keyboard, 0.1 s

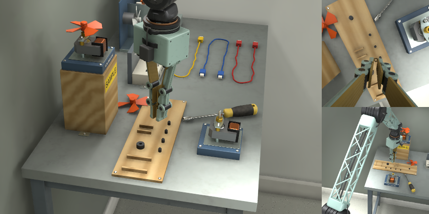R 11 738 1196, -1 100 1, 73 1 -69, 9. Camera 841, 1 52 85, 100 -2 0

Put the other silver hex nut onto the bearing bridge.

> d15 r5 s3 q7 x4
